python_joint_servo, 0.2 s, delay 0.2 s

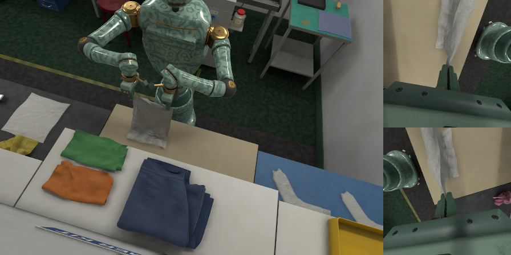R joints 90 27 -71 105 126 -131 31, 482 -94 279, 18 0 -98, 98 1 18, 2. L joints 87 27 -67 105 128 -137 35, 479 102 278, 18 0 -98, -98 0 -18, 3. Torso joints 344. Base. Camera 1035 282 1198, -46 -3 -89, -27 96 10
right.servo_j([1.577, 0.463, -1.240, 1.824, 2.197, -2.292, 0.548])
right.gripper.move(0.002)
left.servo_j([1.518, 0.467, -1.170, 1.841, 2.235, -2.398, 0.612])
left.gripper.move(0.003)
torso.move(0.344)
base.move(0.000, 0.000, 0.000)

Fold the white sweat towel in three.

right.servo_j([1.536, 0.487, -1.284, 1.893, 2.225, -2.254, 0.589])
left.servo_j([1.462, 0.489, -1.199, 1.908, 2.275, -2.387, 0.668])
left.gripper.move(0.002)
